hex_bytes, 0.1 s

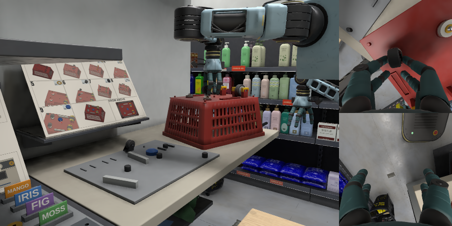R 650 257 1215, 0 100 0, -85 0 -52, 112, tips 19 -66 131, 19 66 131, -19 66 131, -19 -66 131. L 179 86 1054, 0 100 0, -10 0 99, 24, tips 18 20 132, 19 -20 131, -19 -20 131, -19 19 131. Base. Camera 303, 0 17 99, 100 0 0

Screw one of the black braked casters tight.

8008008008008008000008008008008008008008008008008008008008008008008007FF826EFE8007927D18008907B58008907BA8007707B3800800800
